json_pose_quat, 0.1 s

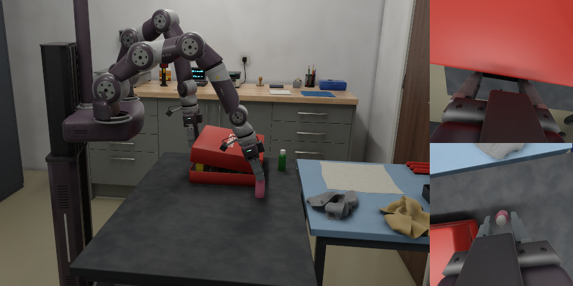R 566 -287 86, 36 -7 -93, -19 -98 0, 42. L 354 38 117, 13 -3 -99, -23 -97 0, 80. Base. Camera 265 -1611 586, 10 96 -28, 99 -10 1
{"right": {"position": [0.566, -0.287, 0.086], "rotation": [0.017, 0.978, -0.094, 0.186], "gripper": 0.042}, "left": {"position": [0.354, 0.038, 0.117], "rotation": [0.006, 0.991, -0.114, 0.064], "gripper": 0.080}, "base": [0.000, 0.000, 0.000]}

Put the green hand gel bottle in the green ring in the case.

{"right": {"position": [0.564, -0.286, 0.102]}, "left": {"position": [0.356, 0.038, 0.118], "rotation": [0.007, 0.991, -0.114, 0.065], "gripper": 0.074}}
